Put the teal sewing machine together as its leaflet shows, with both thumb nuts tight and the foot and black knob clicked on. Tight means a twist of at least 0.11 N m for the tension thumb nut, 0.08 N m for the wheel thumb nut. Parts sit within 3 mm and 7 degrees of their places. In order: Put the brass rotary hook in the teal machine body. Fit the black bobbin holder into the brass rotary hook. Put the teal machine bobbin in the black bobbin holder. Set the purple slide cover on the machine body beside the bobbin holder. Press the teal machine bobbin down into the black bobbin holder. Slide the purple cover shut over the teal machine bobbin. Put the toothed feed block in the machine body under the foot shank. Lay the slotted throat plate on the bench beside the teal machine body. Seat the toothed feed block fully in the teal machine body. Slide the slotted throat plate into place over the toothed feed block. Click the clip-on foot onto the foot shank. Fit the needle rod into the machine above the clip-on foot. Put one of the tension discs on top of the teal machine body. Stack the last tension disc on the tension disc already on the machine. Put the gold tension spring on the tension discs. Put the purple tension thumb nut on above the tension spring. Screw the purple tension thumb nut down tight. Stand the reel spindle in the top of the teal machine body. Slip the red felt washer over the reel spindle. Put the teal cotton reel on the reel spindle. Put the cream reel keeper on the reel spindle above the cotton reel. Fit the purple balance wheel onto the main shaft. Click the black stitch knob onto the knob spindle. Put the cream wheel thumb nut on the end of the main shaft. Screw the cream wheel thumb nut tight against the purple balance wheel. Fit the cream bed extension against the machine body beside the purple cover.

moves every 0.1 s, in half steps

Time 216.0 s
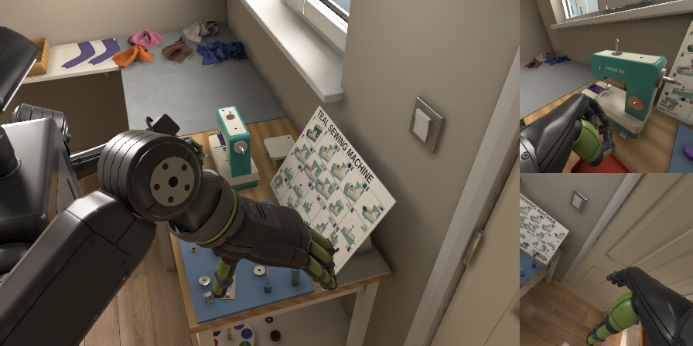C540 R500604327499600500596500530096t515488623i521606624m504606625r487607622l472604602e435587265 L451708509558582496478511403004t518467606i518440609m507455565r490458558l479459553e345689467

L496504556497462497500e542530485
L496506554497462497500e546530485
L501508553497462497500
L505508552497464497500
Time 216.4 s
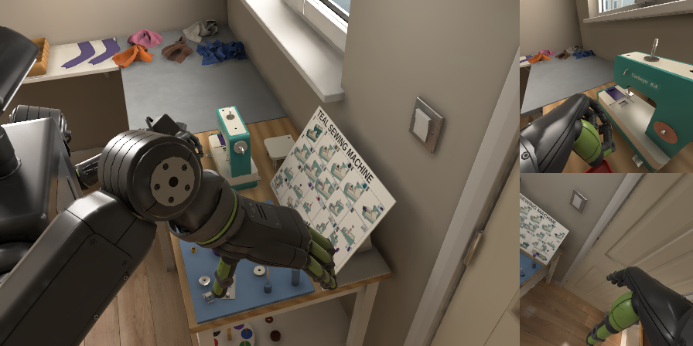C540 R500604327499600500596500530096t515488623i521606624m504606625r487607622l472604602e435587265 L450710522559580510507508401004t518467606i518440609m507456567r490458559l478459553e355696464

L511510552497464497500m500499499
L520512551497462497500r500500499
L535516548497464497500i501505497l500500499
L550516545497468497500t500497498m500500499
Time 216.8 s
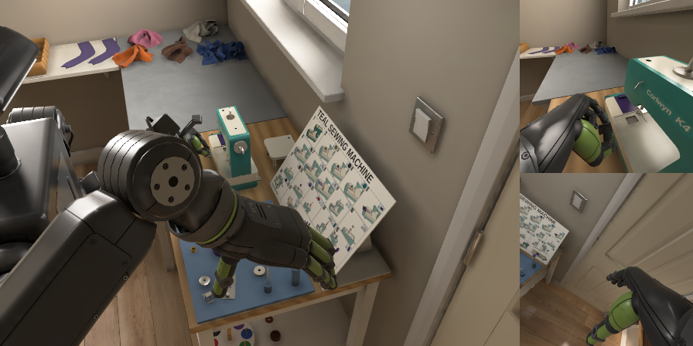C540 R500604327500600500596500530096t515488623i521606624m504606625r487607622l472604602e435587265 L455713533556579524534504406004t518467606i518440609m507455566r490458558l478459553e372701463

L552512536498480498500t500496498i501506497m500500498r500499498e579500515
L546508524500492500500l500499499e552496517
L526504512t500495497i501507496m500500498e527496510
Lt500496498i501506497l500499499
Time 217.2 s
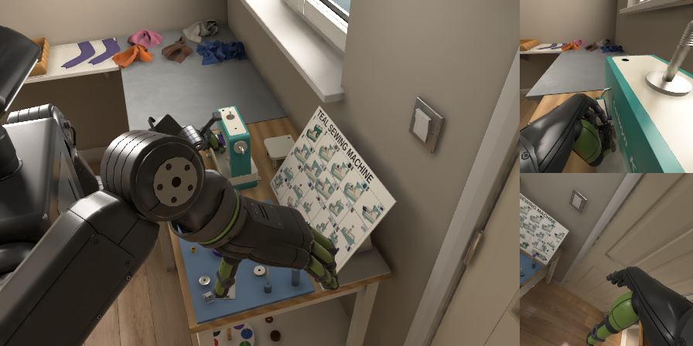C540 R501605327499600500596501530096t515488623i521606624m504606625r487607622l472604602e435587265 L464715539554579528542503409004t518467607i518440608m507455564r490457557l478458552e385700465

Lt500498499i501504498
L498498500m500500501r500500501l501501501
Li500504498m500500502r500501502
Lm500500503l501501502
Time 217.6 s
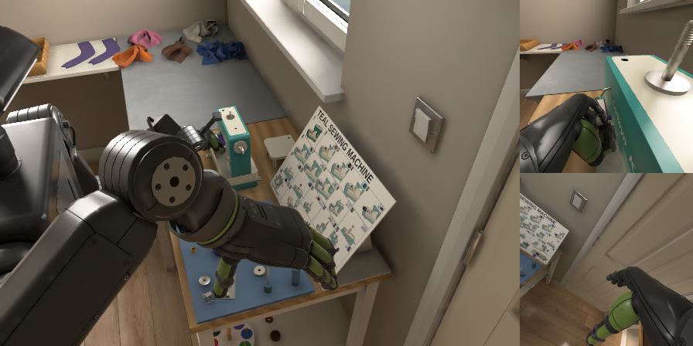C540 R500604327499600500596501530096t515488623i521606624m504606625r487607622l472604602e435587265 L464715539554579528542503409004t518468607i519440608m507455564r490457557l478459552e385700465

hold
hold
L502498500
L505500503
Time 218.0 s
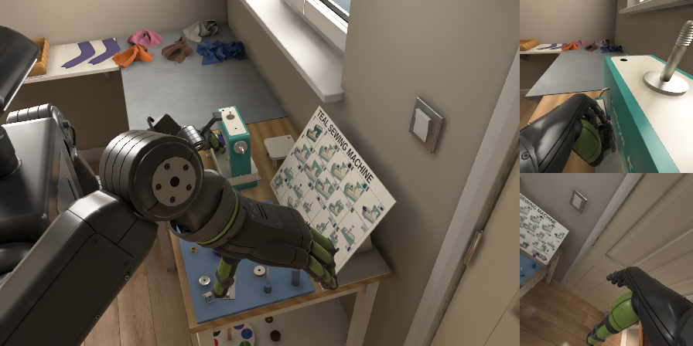C540 R501605327499600500596501530096t515488623i521606624m504606625r487607622l472604602e435587265 L464715539554579528542503409005t518468607i518440608m507455566r490458559l479459553e385700465

L507502504498500498500
L509502504
L509502504498498498500
L509502504498498498500
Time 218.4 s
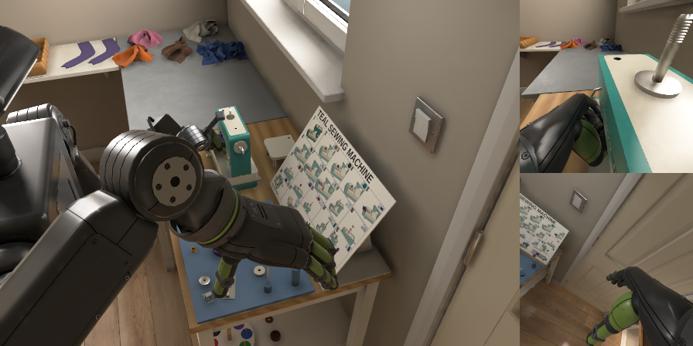C540 R501605327499600500596501530096t515488623i521606624m504606625r487607622l472604602e435587265 L467716540555579528543501410005t518468607i518440608m507455566r490458559l479459553e387700466

L509502504497500497500
L509500504
L507500504498500500500
L505500503496500499500
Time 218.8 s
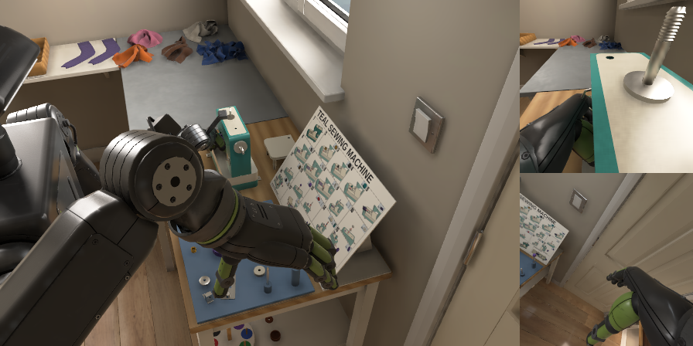C540 R501605327499600500596501530096t515488623i521606624m504606625r487607622l472604602e435587265 L469716541556579526543499410005t518468607i518440608m507455566r490458559l479459553e390700466

L506500501495500497500
L505500503493500496500
L506502501
L502502502498500500500
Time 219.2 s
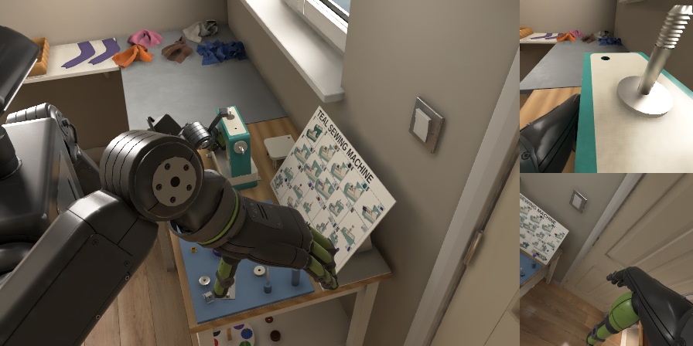C540 R501605327499600500596501530096t515488623i521606624m504606625r487607622l472604602e435587265 L471717541558578523543495410005t518468607i518440608m507455566r490458559l479459553e391699467

L500504502r500500501
L497502505498500502500t499498498
L497500505500500502500
L497502505505500503500
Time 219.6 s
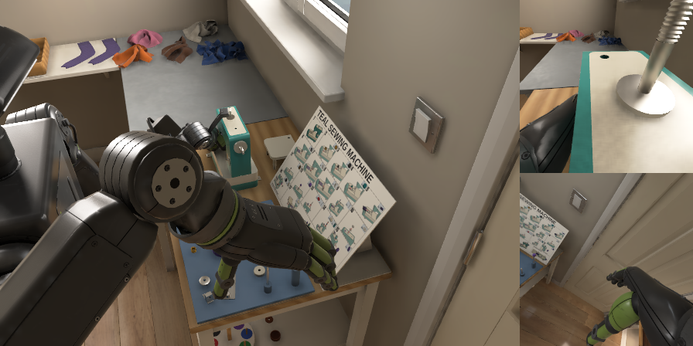C540 R501605327499600500596501530096t515488623i521606624m504606625r487607622l472604602e435587265 L470717541557579523543496410004t517468607i518440608m507455566r490458559l479459553e391699467

L500502502509500504500t500497498i501505498r499500499
L500504500509500506500t500496497i501505497m500500499r499499499l500500499
L500504500507500506500m500500498r500499498l500499498
L498502498r500499498
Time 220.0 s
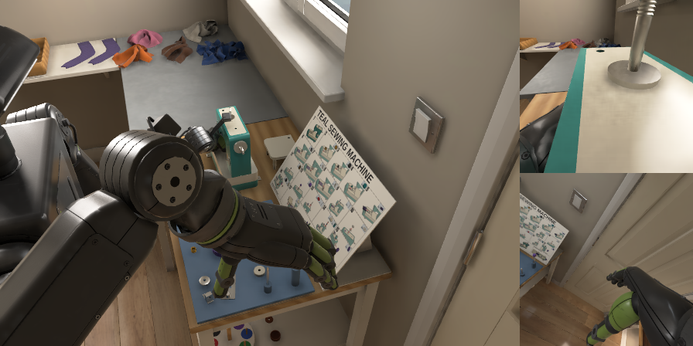C540 R501605327499600500596501530096t515488623i521606624m504606625r487607622l472604602e435587265 L470718541554579528543503410004t518467606i518440608m507455565r490458557l478459552e391699466

Lt500497498m500500498
L498500500500500500500
Lt500499499i501504498
Lm500500501r500500501l500501501
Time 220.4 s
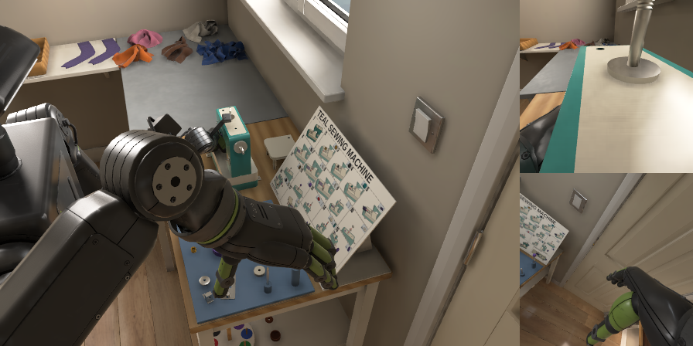C540 R501605327499600500596501530096t515488623i521606624m504606625r487607622l472604602e435587265 L470718541554580528543503410004t518467606i518440608m507455563r490457557l478458552e391700466

Lt500498498i501505498m500500502
Lt500499499i500503499m500500501l500500501
Lt500499500i500501500m500500499r500500499l500499499
Lt500502500i500498500r500500499
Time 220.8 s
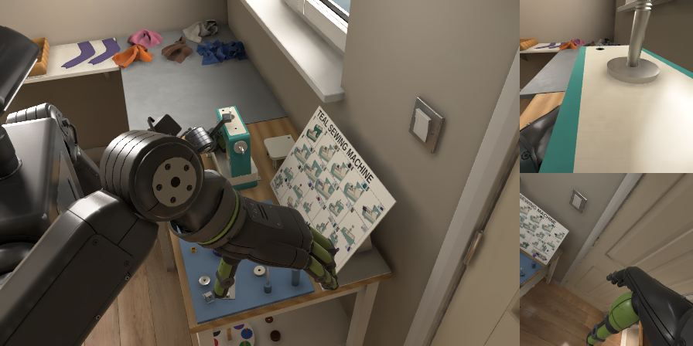C540 R501605327499600500596501530096t515488623i521606624m504606625r487607622l472604602e435587265 L470718541553580528543503410004t518467606i518440609m507455564r490458557l478458552e391700466

Lt500504500i500496499
Lt500506500i500494500
Li499496500
Li499497500
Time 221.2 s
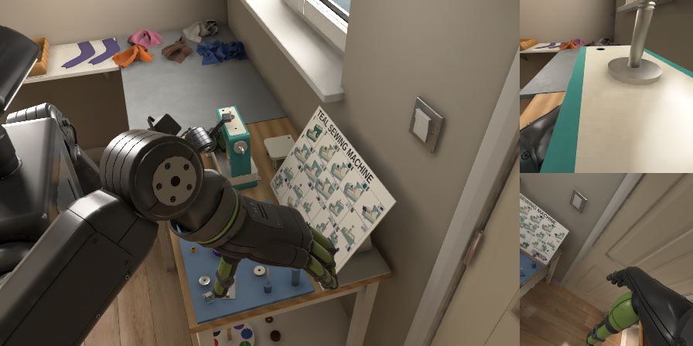C540 R501604327499600500596501530096t515488623i521606624m504606625r487607622l472604602e435587265 L470718541554580528543503410010t518471606i518435608m507456563r490458556l478458551e391699466

Lt499504501
L495496495
L482486490t499505501
L469480475502506500500t499513501i499489500m500501504r500501502l500500501e460506495
L456478450503516503500t499510501i499490500m500501507r500501506l501503503e431506489
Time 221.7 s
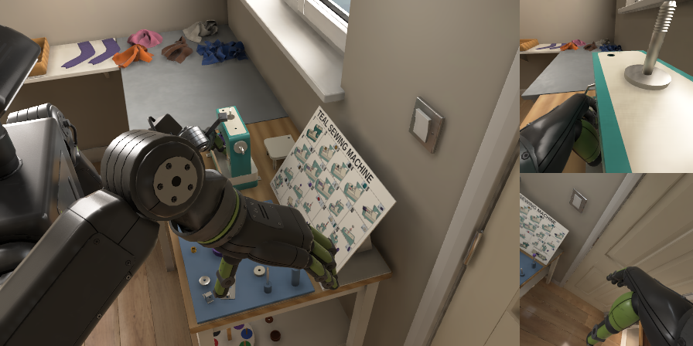C540 R501605327499600500596501530096t515488623i521606624m504606625r487607622l472604602e435587265 L467716539554579528541504409017t517476607i517432608m507456564r490458557l478458551e387700465

L454482427503528507500t499506500m500501507r500500505l501503505
L469484416502534509500m500500506r500501503l501502505
L487488409504536509500m500500504r500500502
L500490406504536509500r500500502e445496488
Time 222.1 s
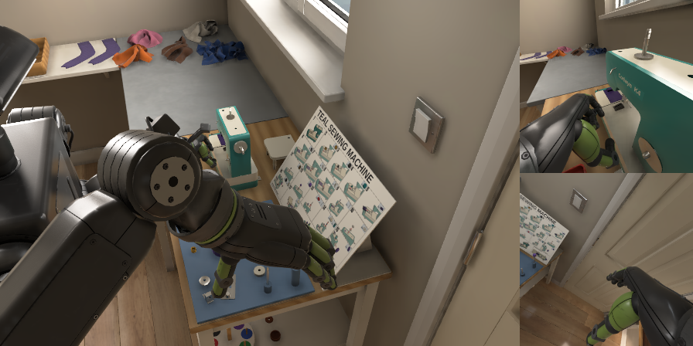C540 R500604327499600500596501530096t515488623i521606624m504606625r487607622l472604602e435587265 L460712521554582518519508402027t516483607i516424608m507457572r490459562l478461557e371701461

L506492405504536509500r500500502l500500502e454494494
L510494404504538509500m500500501r500500502e464494496
L512494406502538509500r500500502e472494498
L516494407502536509500r500500502l501500501e481494502
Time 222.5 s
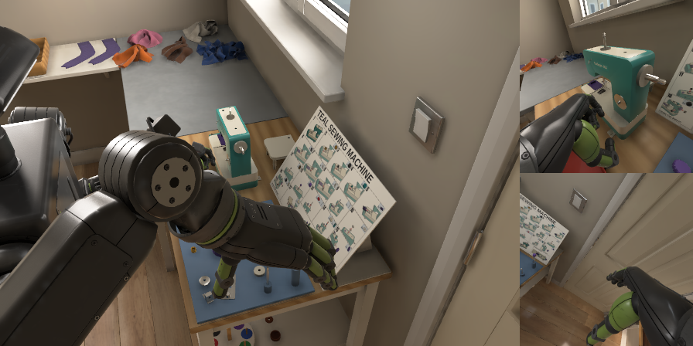C540 R500604327499600500596501530096t515488623i521606624m504606625r487607622l472604602e435587265 L461711499552585506491512401027t516483607i516424608m507457574r490459564l478461559e363700460

L518496408504536509500e489494504
L517496410504538509500r500501501e493496505
L517496412502538509500e501498506
L517498410502536509500e509500508
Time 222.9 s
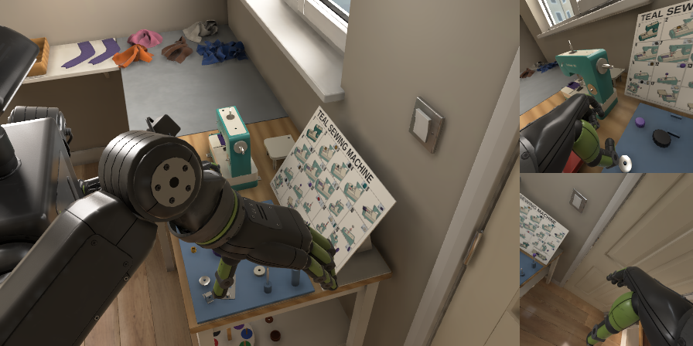C540 R500605327499600500596501530096t515488623i521606624m504606625r487607622l472604602e435587265 L465710478546589495464514408027t516483607i516424608m507457574r490460566l479461559e362699460

L519498412505536507500e514502509
L519498414505536507500e521504509
L518500416502536509500e525504505
L518500416502538509500e532504505
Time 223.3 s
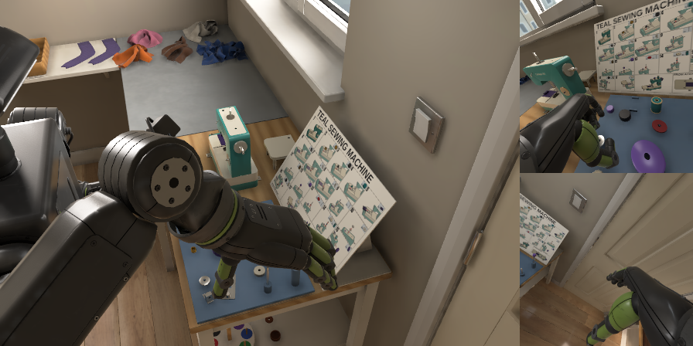C540 R500604327499600500596500530096t515488623i521606624m504606625r487607622l472604602e435587265 L469710459538592487440514421027t516483607i516424608m507457574r490460566l479461559e366700462

L518502418502538509500e534506503
L517502420502536509500e538506502
L517504422504536509500
L516506426504536509500
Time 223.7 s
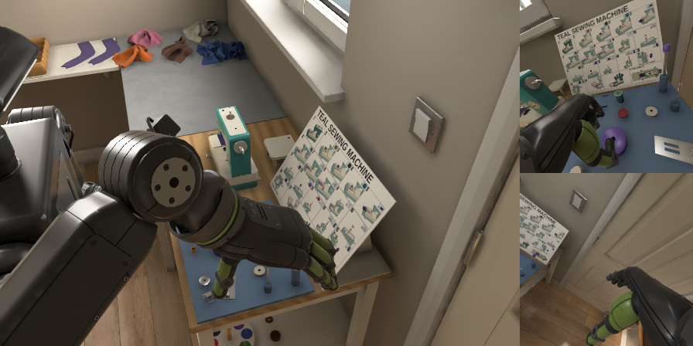C540 R500604327499600500596500530096t515488623i521606624m504606625r487607622l472604602e435587265 L472711440527594481420511441027t516483607i516424608m507457574r490460566l479461559e374701462

L514506427502536509500
L513506429502536509500
L512510433504536509500
L512514435502536509500
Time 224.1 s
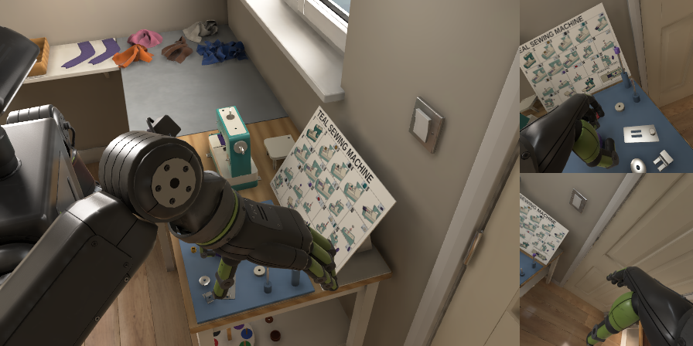C540 R501605327499600500596500530096t515488623i521606624m504606625r487607622l472604602e435587265 L475713424515597479406507466027t516483607i516424608m507457574r490460566l479461559e384702460

L511516441502536509500
L507520448502536509500
L505526456503532507500
L504532472501522504500
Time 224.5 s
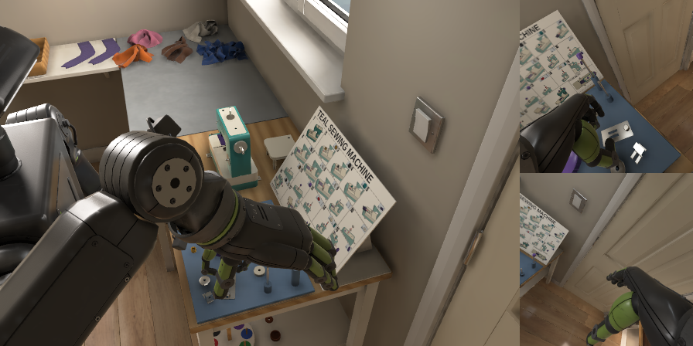C540 R501605327499600500596500530096t515488623i521606624m504606625r487607622l472604602e435587265 L476718412503598479400501491027t516483607i516424608m507457574r490460566l479461559e391702460

L501528486500512502500e507496508
L499514496500504502500
hold
hold
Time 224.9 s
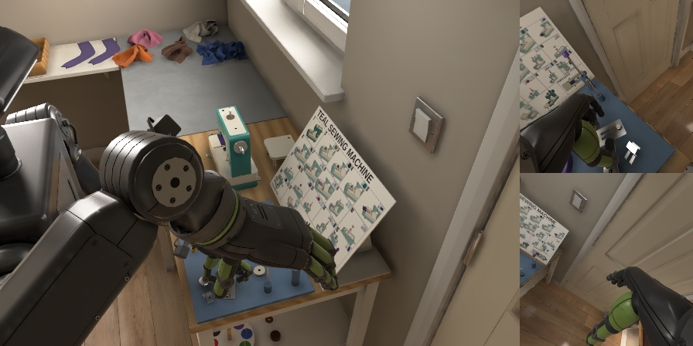C540 R501605327499600500596501530096t515488623i521606624m504606625r487607622l472604602e435587265 L476722410500598479400500497027t516483607i516424608m507457574r490460566l479461559e392701461

hold
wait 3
L498518498
L499536494
L499536496
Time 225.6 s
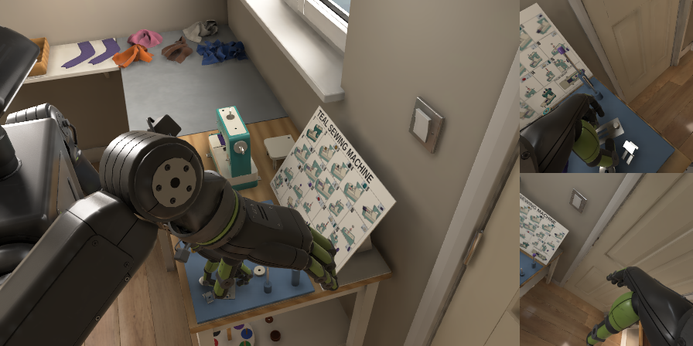C540 R501605327499600500596501530096t515488623i521606624m504606625r487607622l472604602e435587265 L476725410500598479400500497027t516483607i516424608m507457574r490460566l479461559e391702460

L498526500
L498516502
hold
hold
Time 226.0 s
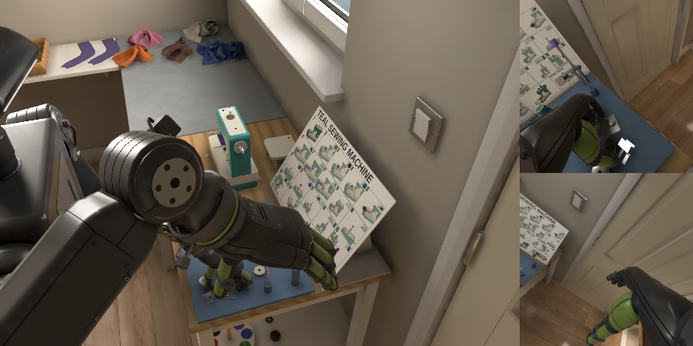C540 R501605327499600500596501530096t515488623i521606624m504606625r487607622l472604602e435587265 L476730409500598479400500497027t516483607i516424608m507457574r490460566l479461559e390702460

Lt501494500i501505500
hold
Li501505500
Li500505500
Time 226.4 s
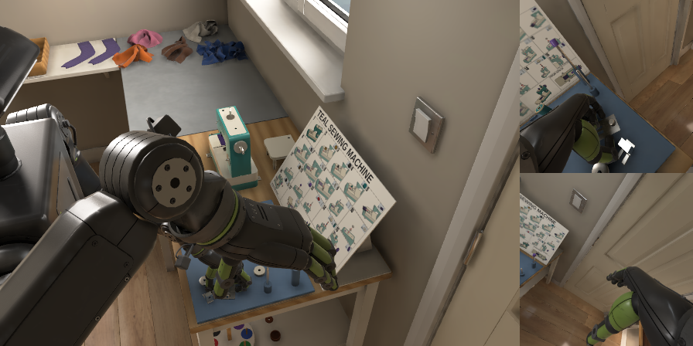C540 R501605327499600500596501530096t515488623i521606624m504606625r487607622l472604602e435587265 L476730409500598479400500497019t517477607i517429608m507457574r490460566l479461559e389702460

Li500505500
Li500505500
Lt500501499i500501499
Lt500497498i501504498m500500499r500500499l500500499
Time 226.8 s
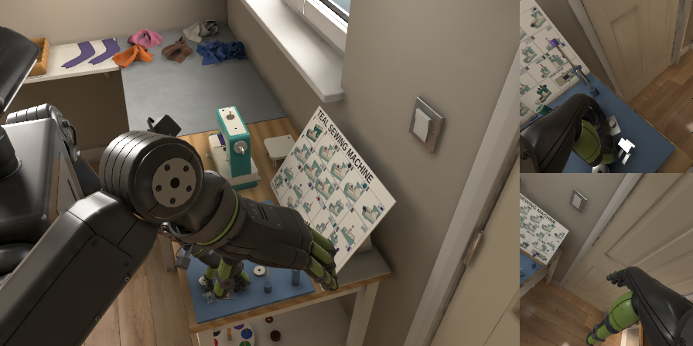C540 R501605327499600500596501530096t515488623i521606624m504606625r487607622l472604602e435587265 L476730409500598479400500497018t517478607i517433608m507457574r490460566l479461559e389702460

Lt500492497i501507496m500500497r500500497l500500498
Lt501489497i502510496l501500497
Li502511495m500500497r500500497
Lt500489496i502512495m500500497r500500497l501499497
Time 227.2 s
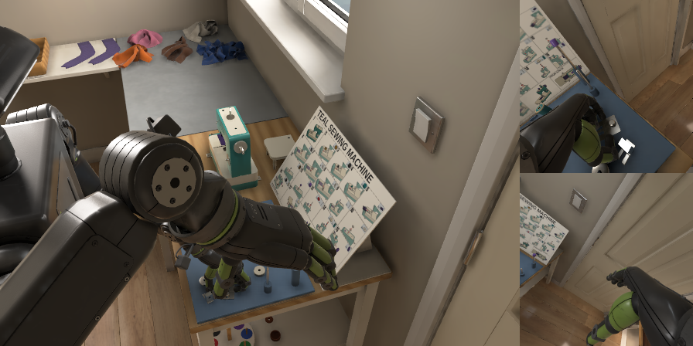C540 R501605327499600500596501530096t515488623i521606624m504606625r487607622l472604602e435587265 L476730409500598479400500497017t517477607i517432608m507457571r490460563l480461556e389702460

Lm500500497r500500497
Lm500500497r500500497l500500498
Lm500500497r500500497l500500498
L500496502
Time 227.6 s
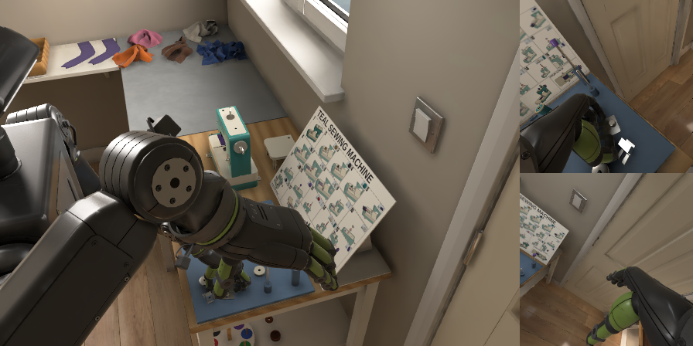C540 R501605327499600500596501530096t515488623i521606624m504606625r487607622l472604602e435587265 L476730409500598479400500497017t517477607i517432608m507457567r491460560l479461554e390702460

L499480504m500500497r500499497l500499498
L496462511500502500500
L484452537500508500500
L473452568500514500500m500499498r499499499l500499499
